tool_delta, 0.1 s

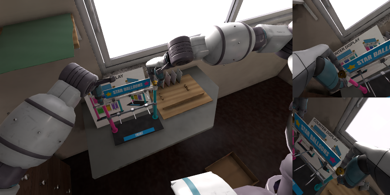R 21 525 539, 0 100 0, -61 0 79, 9, tips 17 38 153, 23 79 154, 9 55 79. L -248 525 443, 1 100 0, 39 0 -92, 15, tips 22 -33 153, 23 -80 155, 9 -55 79. Base. Camera 865, -4 77 64, 100 5 0

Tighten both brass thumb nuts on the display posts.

R502501501500500500491t506514496i501490497m500500500 L500500499500500451501t501500500i500499500m500500500 B500500500
